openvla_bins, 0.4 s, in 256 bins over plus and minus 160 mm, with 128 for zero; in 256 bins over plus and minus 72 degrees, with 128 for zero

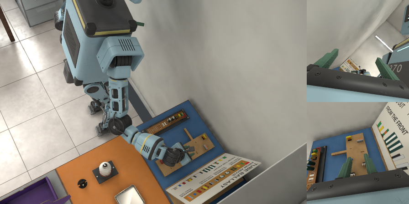R 197 265 1656, 54 -2 84, 53 79 -32, 35. L -107 -473 1845, 76 29 -59, -64 12 -76, 110. Base. Camera 2464, 13 -45 -88

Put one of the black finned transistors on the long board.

128 151 153 128 127 128 82 128 128 128 128 128 128 255 128 128 128
